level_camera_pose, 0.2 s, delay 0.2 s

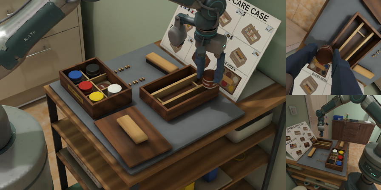R 190 899 1188, 1 100 0, -84 1 54, 44. Base. Camera 1035, 0 64 77, 100 0 0
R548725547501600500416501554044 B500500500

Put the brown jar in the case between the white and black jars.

R520724555500600500436500577034
